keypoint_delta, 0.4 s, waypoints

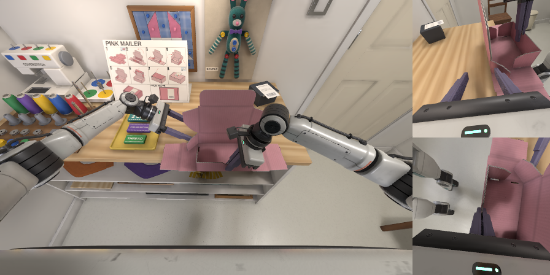R 85 504 256, -31 95 0, 0 0 100, 3. L -71 499 428, 81 59 1, 0 1 -100, 78. Base. Head 0 52. Camera 551, 0 79 61, 100 0 0

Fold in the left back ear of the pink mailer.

R500500500501500506501500497 L547508486500493517501506455 B500500500
